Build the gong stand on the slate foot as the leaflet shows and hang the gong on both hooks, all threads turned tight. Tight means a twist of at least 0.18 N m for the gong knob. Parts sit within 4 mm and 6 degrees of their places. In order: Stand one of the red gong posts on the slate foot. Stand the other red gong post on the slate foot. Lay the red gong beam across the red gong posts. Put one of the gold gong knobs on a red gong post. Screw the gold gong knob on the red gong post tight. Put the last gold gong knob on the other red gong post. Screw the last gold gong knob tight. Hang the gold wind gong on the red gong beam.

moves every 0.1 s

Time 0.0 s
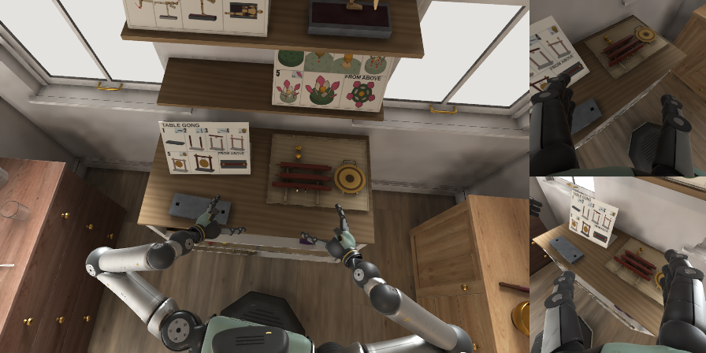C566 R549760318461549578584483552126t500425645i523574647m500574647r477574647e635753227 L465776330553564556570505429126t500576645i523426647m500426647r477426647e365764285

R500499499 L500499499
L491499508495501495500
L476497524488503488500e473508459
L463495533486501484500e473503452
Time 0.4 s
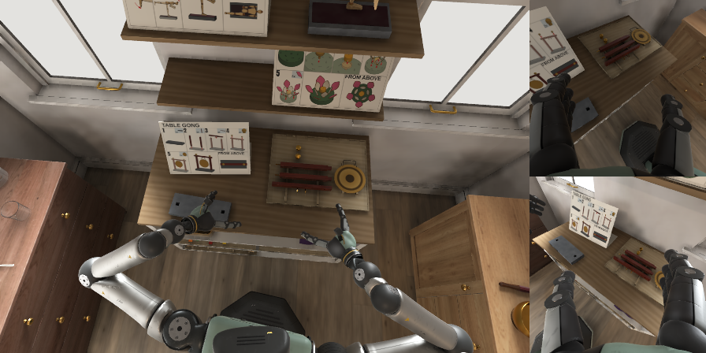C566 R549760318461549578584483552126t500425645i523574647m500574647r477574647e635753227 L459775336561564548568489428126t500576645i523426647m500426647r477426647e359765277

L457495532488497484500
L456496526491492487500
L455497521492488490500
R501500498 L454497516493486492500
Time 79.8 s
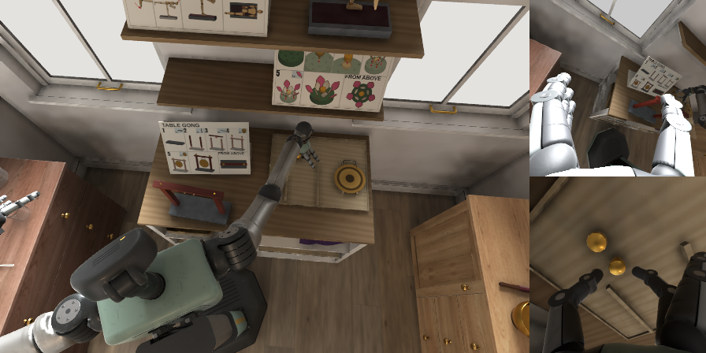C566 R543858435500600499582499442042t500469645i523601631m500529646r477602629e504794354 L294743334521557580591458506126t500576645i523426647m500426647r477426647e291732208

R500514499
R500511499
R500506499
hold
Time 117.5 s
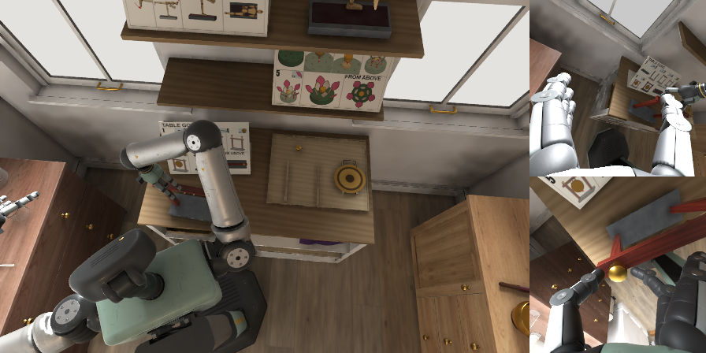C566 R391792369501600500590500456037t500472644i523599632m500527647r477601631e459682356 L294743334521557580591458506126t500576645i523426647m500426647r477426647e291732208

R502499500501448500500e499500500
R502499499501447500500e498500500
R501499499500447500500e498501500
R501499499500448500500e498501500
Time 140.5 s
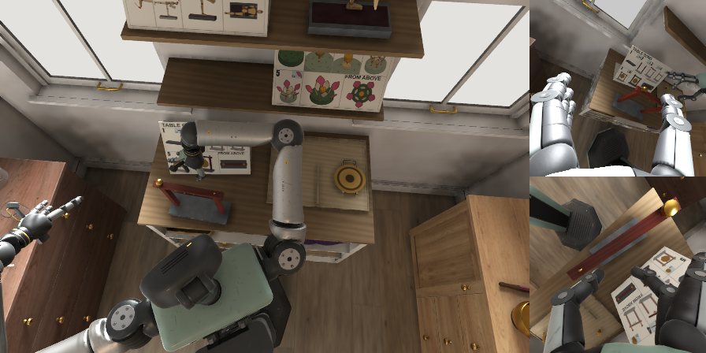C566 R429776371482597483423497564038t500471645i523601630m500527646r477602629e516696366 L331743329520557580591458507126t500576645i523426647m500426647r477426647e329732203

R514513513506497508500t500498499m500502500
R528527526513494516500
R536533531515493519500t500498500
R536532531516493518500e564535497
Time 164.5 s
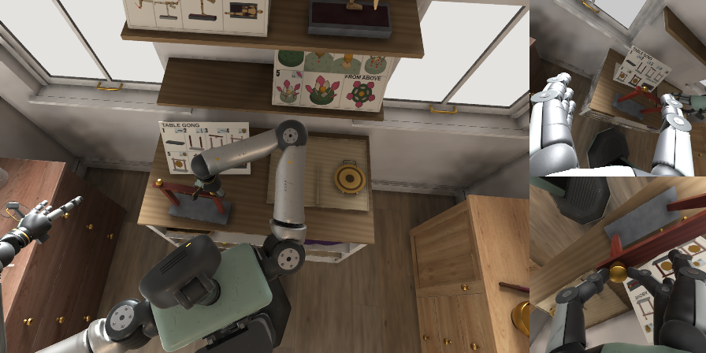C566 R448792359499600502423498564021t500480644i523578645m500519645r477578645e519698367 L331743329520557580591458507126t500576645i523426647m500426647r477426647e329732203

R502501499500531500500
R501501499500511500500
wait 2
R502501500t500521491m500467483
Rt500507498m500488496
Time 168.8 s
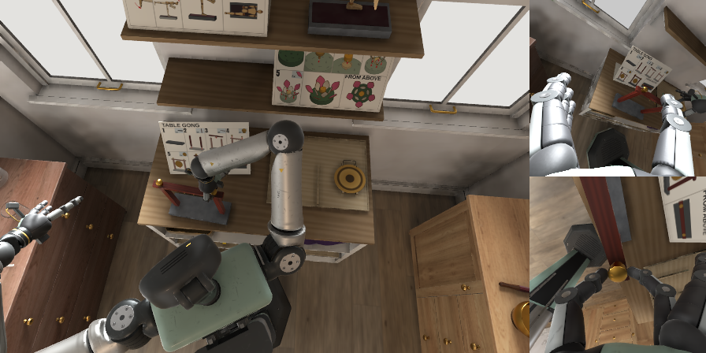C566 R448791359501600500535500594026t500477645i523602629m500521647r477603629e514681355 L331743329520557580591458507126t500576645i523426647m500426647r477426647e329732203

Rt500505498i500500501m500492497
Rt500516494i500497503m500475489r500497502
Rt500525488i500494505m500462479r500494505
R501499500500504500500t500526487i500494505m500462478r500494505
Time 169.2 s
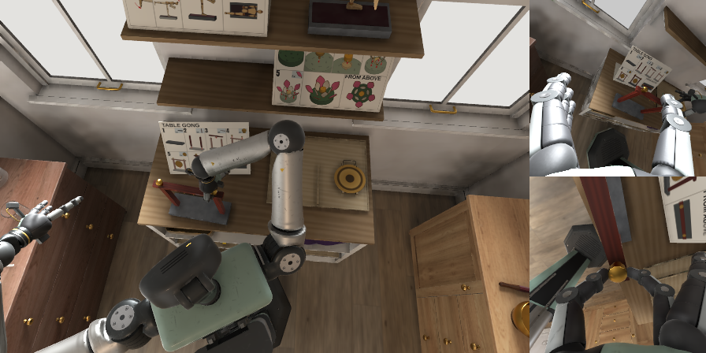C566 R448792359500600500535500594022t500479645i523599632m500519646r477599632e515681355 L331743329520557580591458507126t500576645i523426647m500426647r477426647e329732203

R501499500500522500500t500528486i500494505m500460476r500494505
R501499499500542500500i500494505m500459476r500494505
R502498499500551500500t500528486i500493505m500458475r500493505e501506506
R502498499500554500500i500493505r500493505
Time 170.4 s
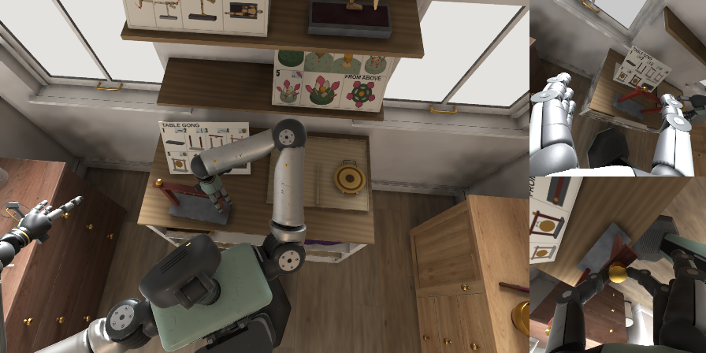C566 R448792359501600500552500415021t500480644i523581644m500519646r477586641e517690362 L331743329520557580591458507126t500576645i523426647m500426647r477426647e329732203

R501499499500553500500r500495502
R501499499500553501500e501507504
R502498500500554501500r500496502
R502498500500553500500i500499500r500496502
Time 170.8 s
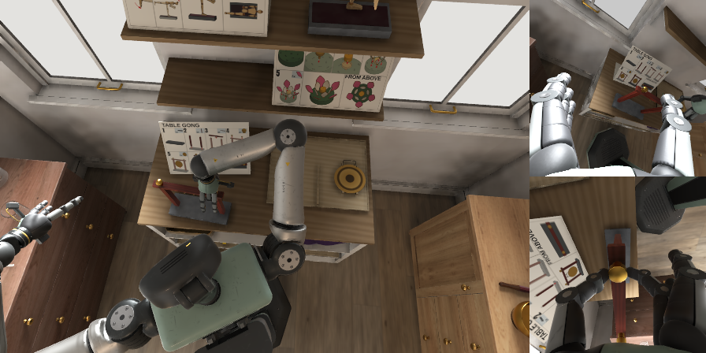C566 R448792359500600500476500403021t500480644i523578645m500519646r477581644e518693364 L331743329520557580591458507126t500576645i523426647m500426647r477426647e329732203

R502499499500554500500e499506504
R501499499500554500500
R501498499500553500500
R502498499500553501500e501505503
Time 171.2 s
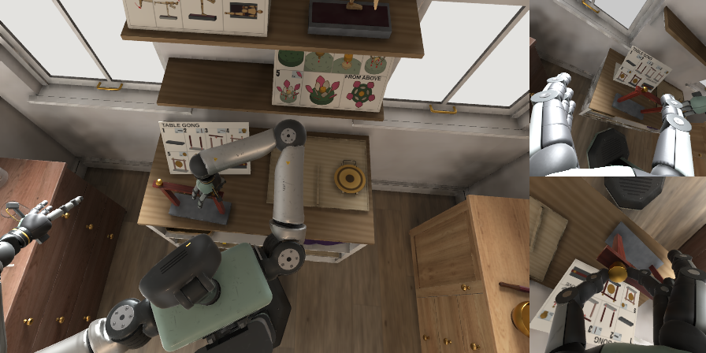C566 R448792359501600500413501451021t500480644i523577645m500519646r477578645e518696366 L331743329520557580591458507126t500576645i523426647m500426647r477426647e329732203

R502499499500553501500e500497499
R502499499500553500500e498494497
R502499499500553500500
R501499499500553500500e499504502
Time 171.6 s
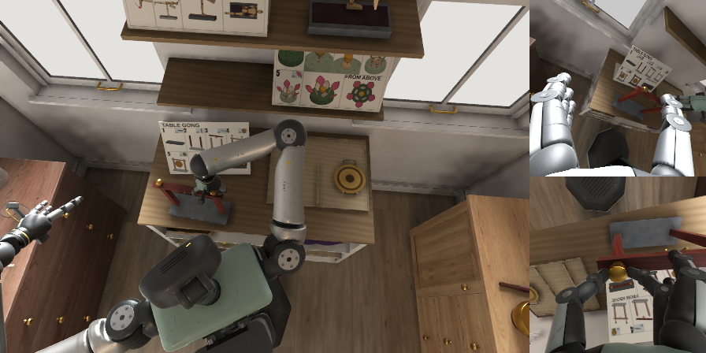C566 R448792359500600501404500528021t500480644i523577645m500519646r477578645e518696365 L331743329520557580591458507126t500576645i523426647m500426647r477426647e329732203

R501499500499554500500
R502498500499551500500
R502498499500532500500
hold
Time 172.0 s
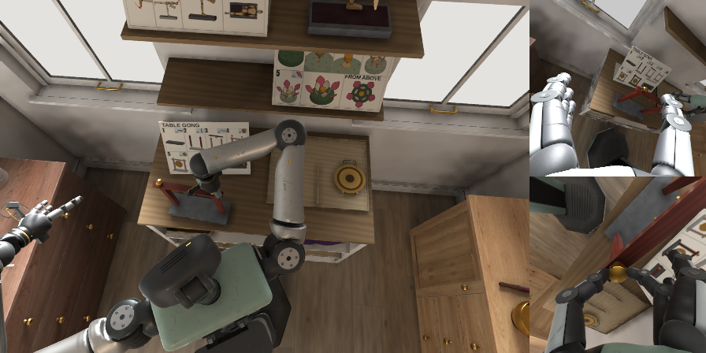C566 R448792359501600500435500576021t500480644i523577645m500519646r477578645e519698367 L331743330520557580591458507126t500576645i523426647m500426647r477426647e329732203

hold
R502499499500500500500
Rt500522491m500467483
Rt500508498m500488496
Rt500499500m500500501
Rm500501500
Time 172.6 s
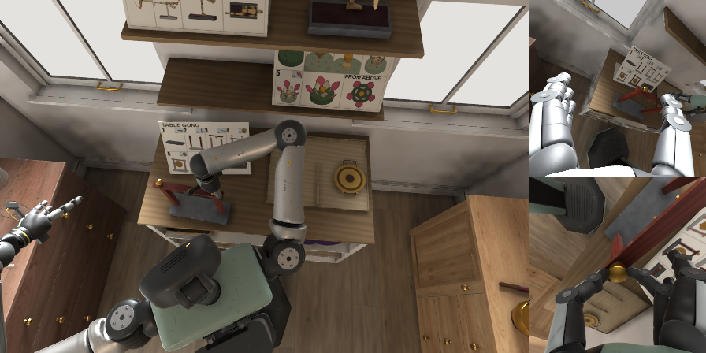C566 R448792359501600500435500576026t500478645i523577645m500521647r477578645e519698367 L331743329520557580591458507126t500576645i523426647m500426647r477426647e329732203

Rt500499500
Rm500500499
Rt500497499i500503499m500502499r500503499
Rt500496499m500504499
hold
Rt500498500i500509496m500502500r500508496
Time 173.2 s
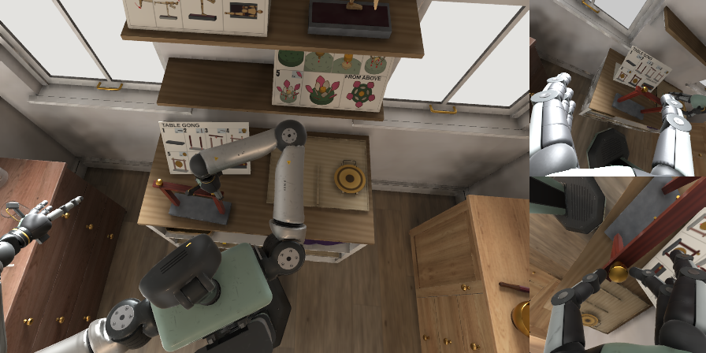C566 R448792359501600500435500576033t500474644i523580644m500525646r477582644e519698367 L331743329520557580591458507126t500576645i523426647m500426647r477426647e329732203

R501499499500497501500t500497501i500515491m500502501r500512493e499496498
R501499500500478500500i500515491m500502501r500512492
R501499500500458500500i500513491r500509494
R501499499500448500500i500509493r500509493e499494497
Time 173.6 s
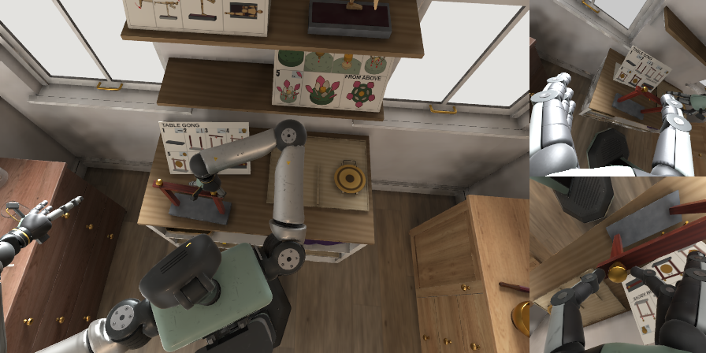C566 R448792359500600500410501543037t500472645i523598633m500527647r477595636e518697366 L331743329520557580591458507126t500576645i523426647m500426647r477426647e329732203

R502499499501447500500i500506495r500508493
R502500499501447500500r500506495
R502500499500446500500i500504497e498493496
R502499500500446500500i500502498
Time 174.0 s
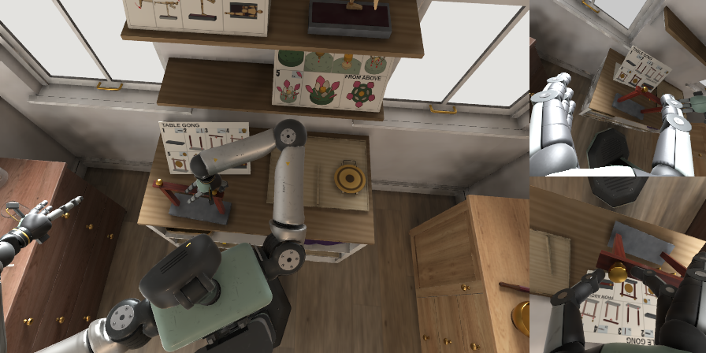C566 R448792359500600500407501464037t500472645i523602630m500527647r477602629e518694364 L331743329520557580591458507126t500576645i523426647m500426647r477426647e329732203

R501499499500447500500
R501499499500447500500e497493496
R501499500500447500500i500502498
R502499500501446500500
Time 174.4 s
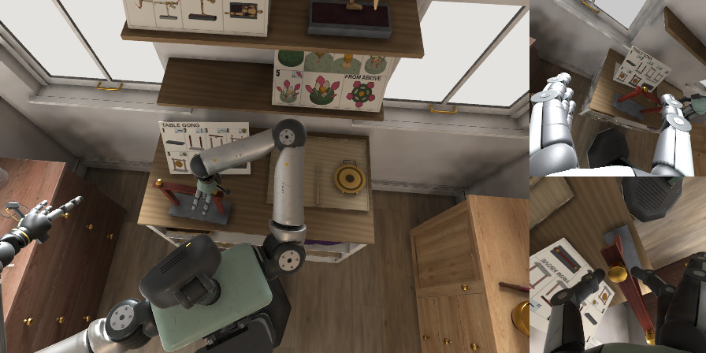C566 R448791359501600500460500408037t500472645i523601631m500527647r477602629e518691363 L331743329520557580591458507126t500576645i523426647m500426647r477426647e329732203

R502500499501447500500i500503497e497492495
R502500499500446500500
R501499499500447500500
R501499500500447500500e497492494
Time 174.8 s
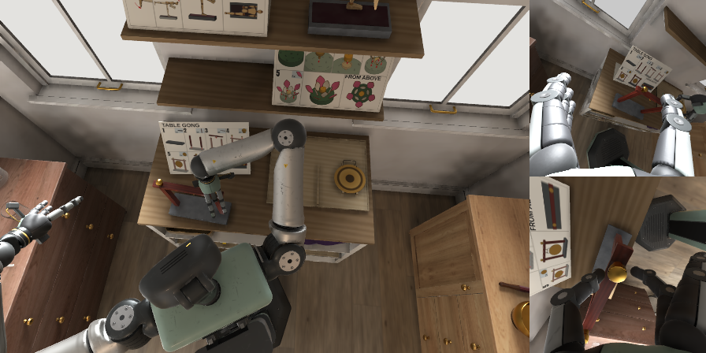C566 R448791359500600500540500408037t500472645i523601631m500527647r477602629e517688361 L331743329520557580591458507126t500576645i523426647m500426647r477426647e329732203

R502500499500447500500
R502499499500448500500
R501499499501448500500e496492494
R501500500501447500500
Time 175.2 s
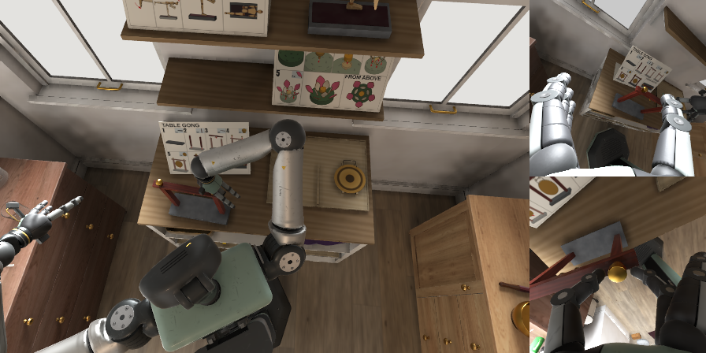C566 R448792359501600501596500473037t500472645i523601631m500527647r477602629e515683357 L331743329520557580591458507126t500576645i523426647m500426647r477426647e329732203

R501499500500447500500
R502499500500446500500e497492494
R502499499500447500500
R502499499500446500500e499500500
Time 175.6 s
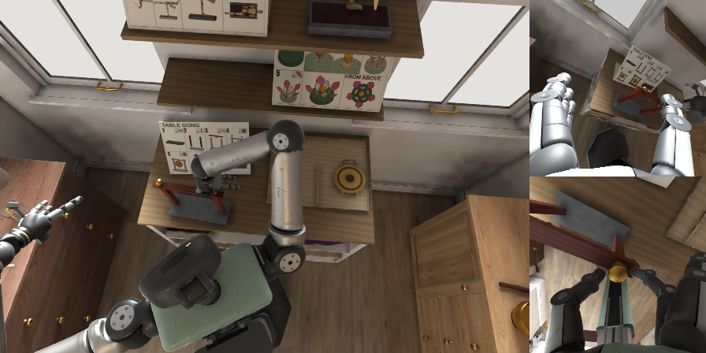C566 R448791359501600500590499543037t500472645i523601631m500527647r477602629e514681355 L331743329520557580591458507126t500576645i523426647m500426647r477426647e329732203

R502500499500447500500
R502500500500448500500
R501499500500450500500t500502500i500502498m500498500e498499499
R501499499500468500500t500505500m500495500
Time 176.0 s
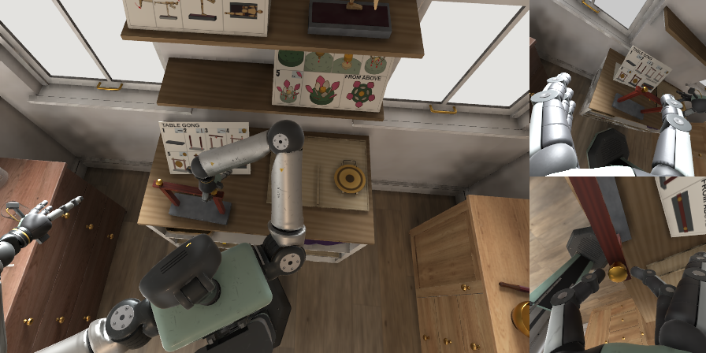C566 R448791359501600500538500593036t500473645i523600631m500526647r477602629e514681355 L331743329520557580591458507126t500576645i523426647m500426647r477426647e329732203

Rm500495500
Rt500505500m500495500
Rt500505500m500495500
Rt500505500m500495500
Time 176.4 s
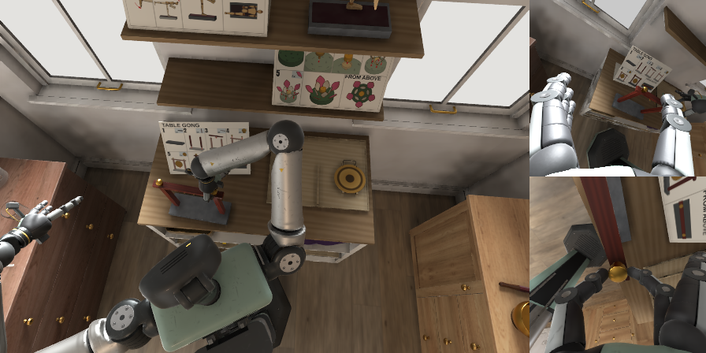C566 R448791359501600500535500594025t500478645i523600632m500521647r477602629e514681355 L331743329520557580591458507126t500576645i523426647m500426647r477426647e329732203

Rt500505498m500492497
Rt500515494i500500499m500475489r500497502
Rt500525488i500497503m500462478r500494505
Rt500528486i500494504m500459475r500494505
R502499499500503501500t500529486i500494504m500459475r500494505
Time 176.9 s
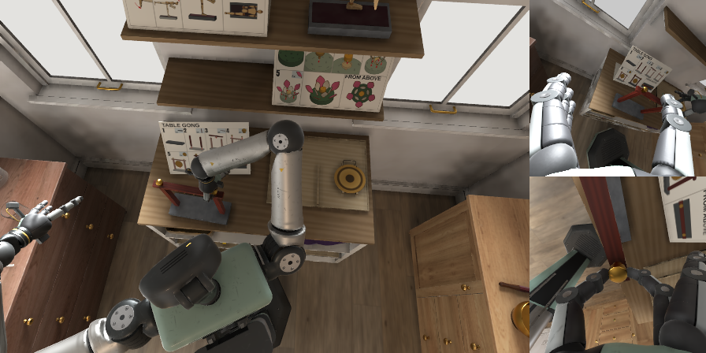C566 R448792359501600500535500594021t500480644i523596635m500519646r477598633e514681355 L331743329520557580591458507126t500576645i523426647m500426647r477426647e329732203

R502499499500522501500t500528486i500494504r500494505
R502499500500542500500i500493504r500493505
R501499500500552500500i500493504m500458475r500494504
R501499499500554500500i500493504e501507506
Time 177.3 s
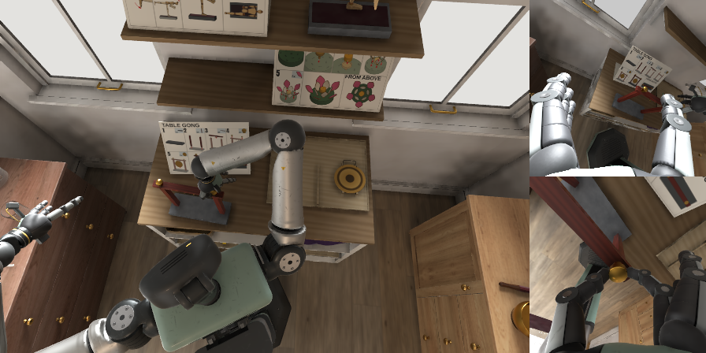C566 R448792359501600500577499564021t500480644i523587640m500519646r477590639e516684357 L331743329520557580591458507126t500576645i523426647m500426647r477426647e329732203

R501499499500553500500i500493504r500496502
R502499499500554500500i500493504r500496502
R502499499500553501500r500496502e502507506
R502499499500553501500r500495503
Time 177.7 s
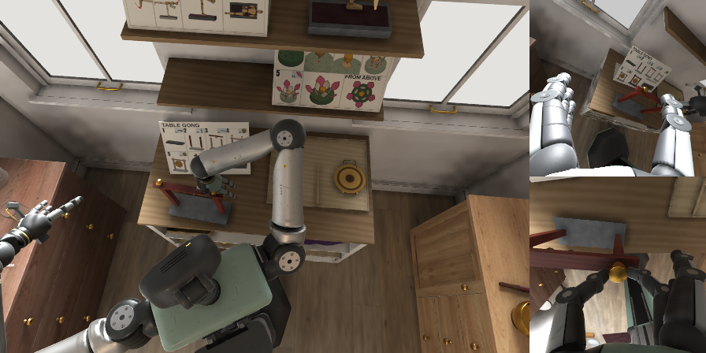C566 R448792359500600500599500489021t500480644i523580644m500519646r477585642e517687360 L331743329520557580591458507126t500576645i523426647m500426647r477426647e329732203

R502499499500553500500
R502499499499553500500e500507504
R502499500500553500500
R502499499500553500500
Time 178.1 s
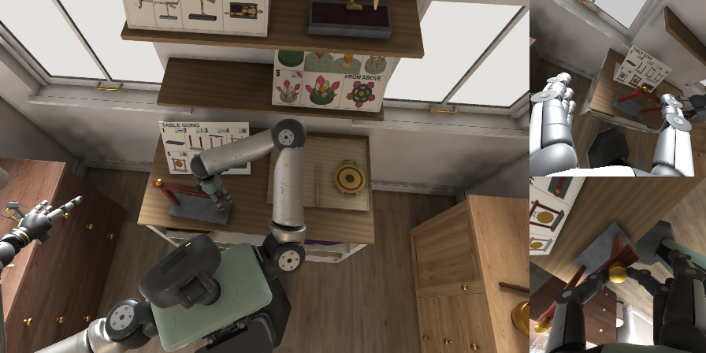C566 R448792359501600500561500421021t500480644i523579645m500519646r477581644e517690362 L331743329520557580591458507126t500576645i523426647m500426647r477426647e329732203

R502499499500554501500e501507505
R502499500500554501500
R502499499500553500500
R502499499500554500500e499506503
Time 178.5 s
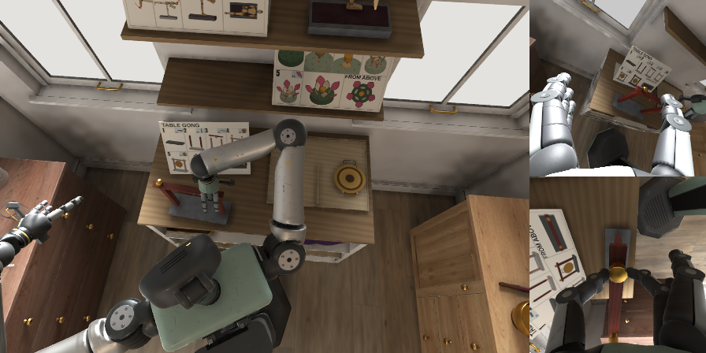C566 R448792359500600500485500401021t500480644i523579645m500519646r477581644e518694364 L331743329520557580591458507126t500576645i523426647m500426647r477426647e329732203

R502499499500553500500
R502499499500553500500
R502499499500553500500e500506504
R502499500500554501500e499502501
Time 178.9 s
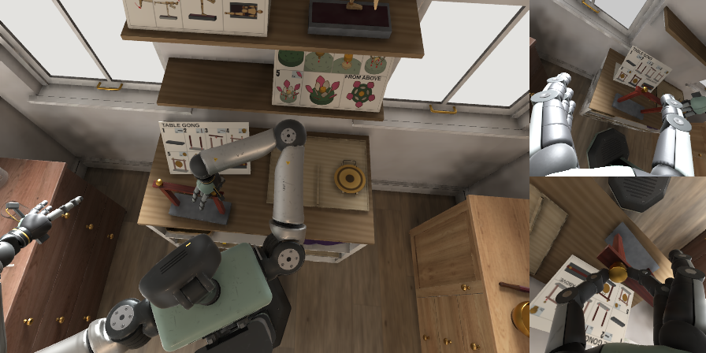C566 R448792359501600500419501442021t500480644i523579645m500519646r477581644e518696366 L331743329520557580591458507126t500576645i523426647m500426647r477426647e329732203

R501499500500554501500e499495497
R501499499500554500500
R501499499499554500500e499503502
R502499499499554500500
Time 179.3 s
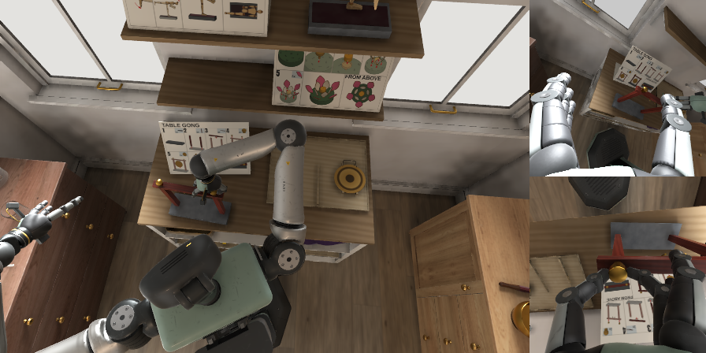C566 R448792359501600500402501519021t500480644i523579645m500519646r477581644e518696366 L331743329520557580591458507126t500576645i523426647m500426647r477426647e329732203

R502499499500553500500
R502499499500550500500e500505503
R502499499500531501500
hold
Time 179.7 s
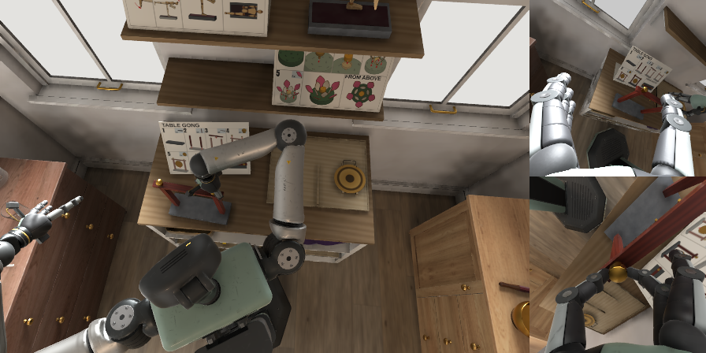C566 R448792359500600500434500575021t500480644i523579645m500519646r477581644e519698367 L331743329520557580591458507126t500576645i523426647m500426647r477426647e329732203

R502499499500502500500
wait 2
Rt500522491m500467484
Rt500508497m500488496
Rt500499500m500500501
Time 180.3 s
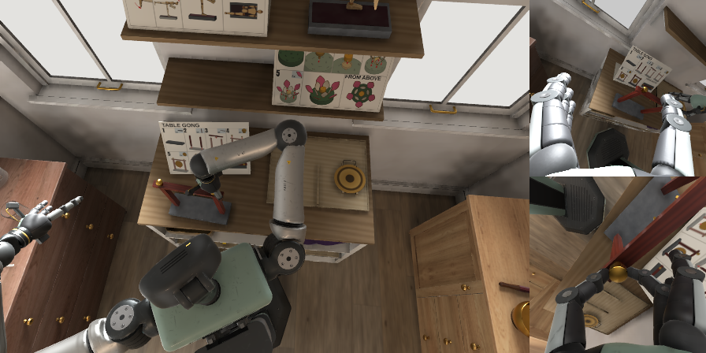C566 R448792359500600500436500576024t500479644i523579645m500521647r477581644e519698367 L331743329520557580591458507126t500576645i523426647m500426647r477426647e329732203

Rm500500499
Rt500499500m500500499
Rt500499500
Rt500497500m500501500
Rt500497500m500502500
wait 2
R501499500500496500500t500498500i500510495m500502500r500509495
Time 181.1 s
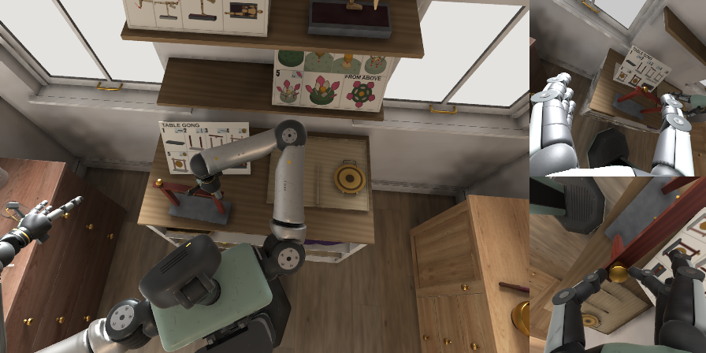C566 R448792359500600500435500576031t500475644i523579645m500524646r477581644e519698367 L331743329520557580591458507126t500576645i523426647m500426647r477426647e329732203

R501499500500477500500t500497500i500514492m500503500r500515490
R501499499501458500500t500497500i500517489r500514490e498494497
R502499499501449500500i500514490r500512491
R502499499500447500500i500510492r500509493
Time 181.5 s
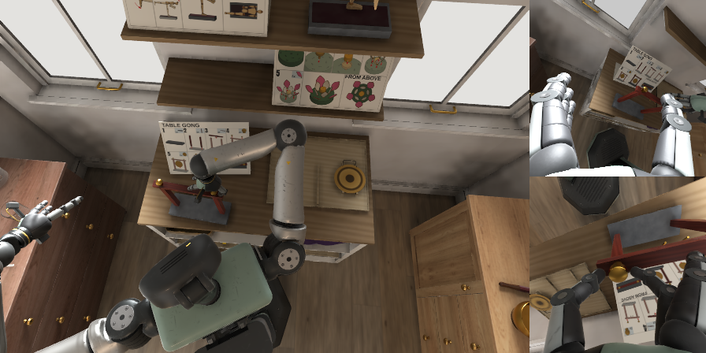C566 R448792359500600500403500523036t500472645i523598633m500526646r477598633e518696366 L331743329520557580591458507126t500576645i523426647m500426647r477426647e329732203

R502499499500447500500i500506495e498493496
R501500500500447500500
R501500500500447500500i500504497r500501499
R501500499500447500500t500499500e497493496
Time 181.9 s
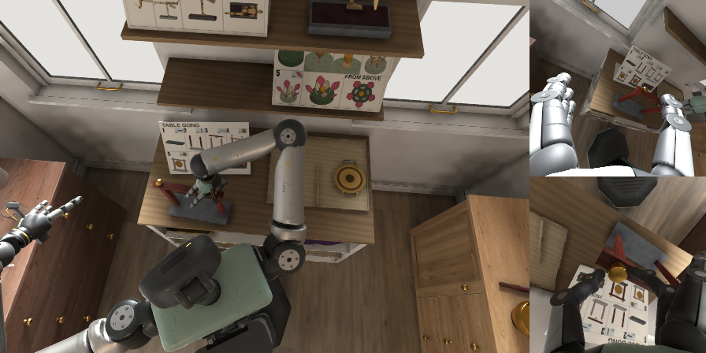C566 R448792359500600500415500447037t500472645i523602630m500527646r477602630e518694364 L331743329520557580591458507126t500576645i523426647m500426647r477426647e329732203

R502499499501447500500i500502498
R502499499501447500500r500502498
R502499499500446500500r500502498e497493495
R502499500500446500500
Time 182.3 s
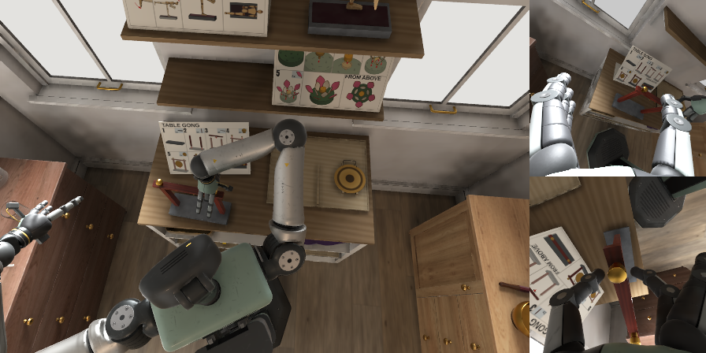C566 R448792359500600500480500402038t500471645i523603629m500527646r477601631e518691362 L331743329520557580591458507126t500576645i523426647m500426647r477426647e329732203

R501499500500446500500
R501500499500447500500e496492495
R501500499500447500500
R502499499501448500500
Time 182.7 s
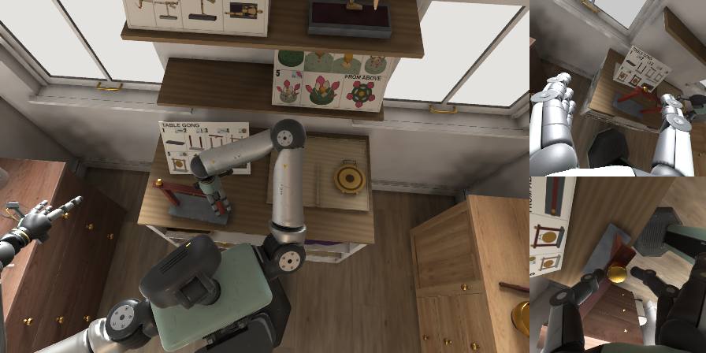C566 R448792359501600500556499417038t500471645i523603629m500527646r477601631e516687360 L331743329520557580591458507126t500576645i523426647m500426647r477426647e329732203

R502499499501446500500e497493495
R502499500500446500500
R501500500500446500500e496492494
R501500500500446500500
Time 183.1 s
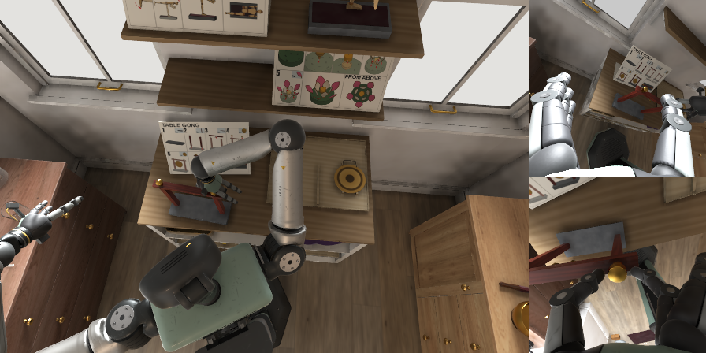C566 R448792359501600500599499484038t500471645i523603629m500527646r477601631e515684358 L331743329520557580591458507126t500576645i523426647m500426647r477426647e329732203

R502499499500447500500
R501499499500447500500e497492494
R502499499500447500500
R502499499500446501500e500501501
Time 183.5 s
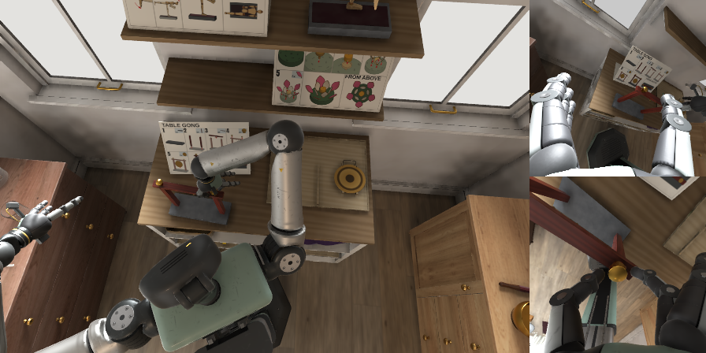C566 R448792359501600500580499559038t500471645i523603629m500527646r477601631e514681355 L331743329520557580591458507126t500576645i523426647m500426647r477426647e329732203

R502500500500446501500
R502500500500450500500t500501500m500499500r500502498
R501499499501469500500t500504500m500496500
R501499499t500508500m500492500
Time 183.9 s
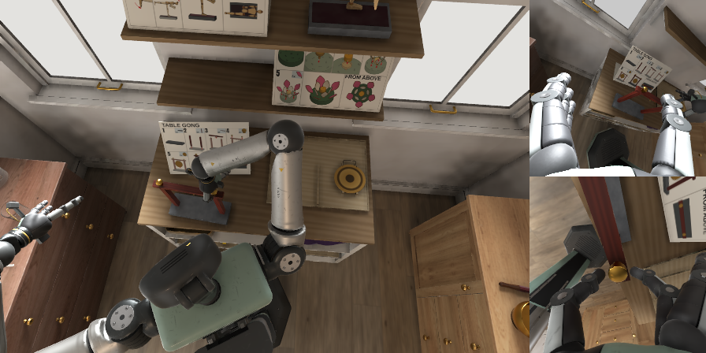C566 R448792359500600500535499594034t500473645i523603629m500525646r477600631e514680355 L331743329520557580591458507126t500576645i523426647m500426647r477426647e329732203

R501499499500499500500m500497500
Rt500507498i500498502m500489497r500501499
Rt500515494i500494505m500475489r500499501
Rt500524488m500462479r500496503
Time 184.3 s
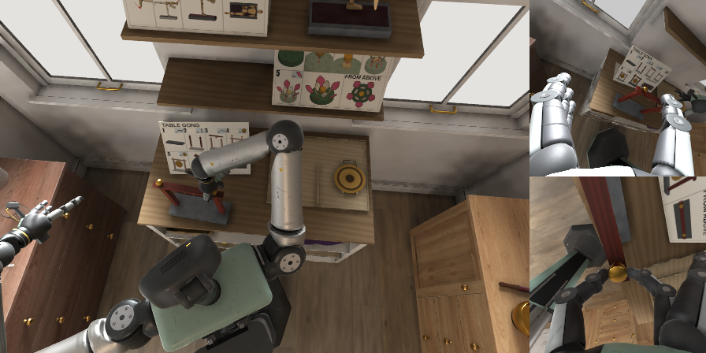C566 R448792359501600500535500594023t500479644i523600632m500519645r477599633e514680355 L331743329520557580591458507126t500576645i523426647m500426647r477426647e329732203

Rt500526487i500494505m500461477r500494505
R501499499500503500500t500527487i500494505m500460477r500493505
R502499499500522500500i500494505r500493505
R502499499500543501500i500493505
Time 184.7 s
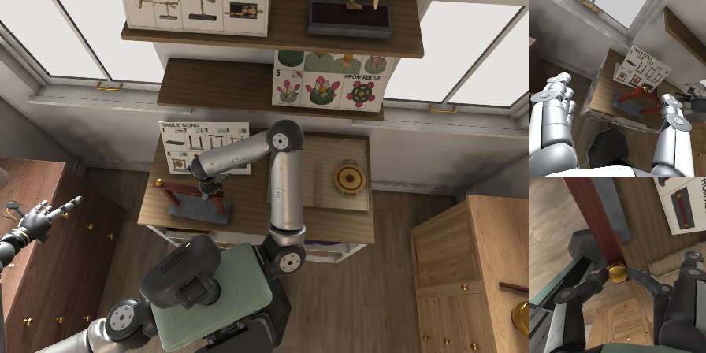C566 R448792359501600500555499584021t500479643i523593637m500519645r477591639e514681355 L331743329520557580591458507126t500576645i523426647m500426647r477426647e329732203

R502499500500552501500r500494504e503508506
R501498500500553500500
R501498499500553500500i500497502
R501499499500553501500e502507506
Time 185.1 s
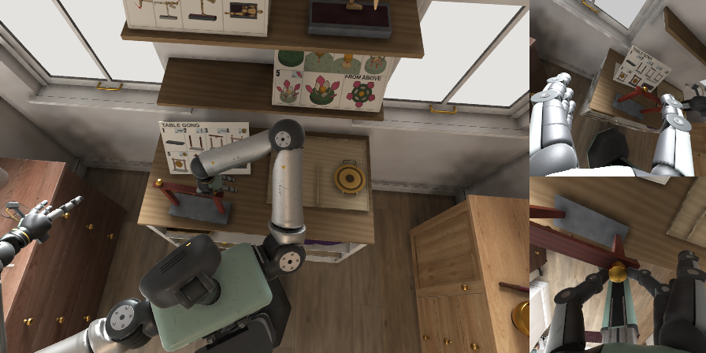C566 R448792359501600500598499519021t500479643i523588640m500519645r477586642e515685358 L331743329520557580591458507126t500576645i523426647m500426647r477426647e329732203

R502499500500553501500
R502499499499554500500
R502499499499553500500e501507505
R502499499500554500500
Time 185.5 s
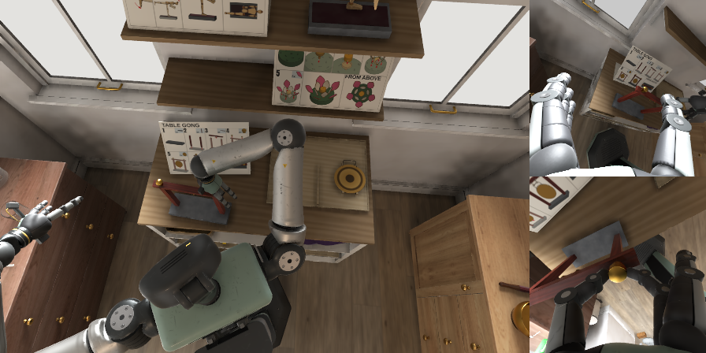C566 R448792359501600500581499442021t500479643i523587641m500518645r477586642e517688361 L331743329520557580591458507126t500576645i523426647m500426647r477426647e329732203

R502498499500553500500
R502498499500553501500e502507505
R502499500500553501500
R503499499500554500500
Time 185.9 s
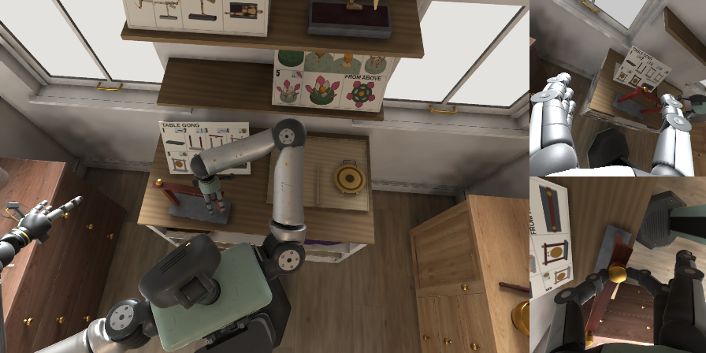C566 R448792359500600500515500401021t500479643i523587641m500518645r477586642e518691363 L331743329520557580591458507126t500576645i523426647m500426647r477426647e329732203

R503498499500554500500e500506503
R502498499500553500500
R502499499500553500500
R502499499500553500500e500506504
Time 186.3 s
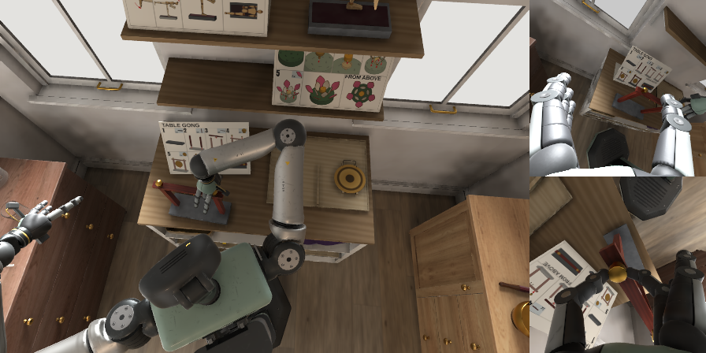C566 R448792359500600500439500421021t500479643i523587641m500519645r477586642e518695365 L331743329520557580591458507126t500576645i523426647m500426647r477426647e329732203

R503498499500553500500
R502498499500552500500e500505503
R502499499500553500500e499502501
R502499499500554500500e498494497
